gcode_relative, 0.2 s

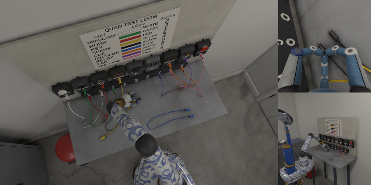R 636 63 20, 37 -53 -76, -45 62 -64, 6, tips 0 -12 132, 10 5 133, -8 4 133. Base. Camera 258 134 1225, 30 -10 -95, -31 -95 0

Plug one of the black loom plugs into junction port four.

G91 G1 X-0.7 Y0.4 Z20.7 A0.0 B0.0 C0.0 S0.0
M100 (thumb) 0.0 1.1 -0.5
M100 (index) -1.3 -1.0 -1.4
M100 (middle) 1.6 -1.1 -0.5
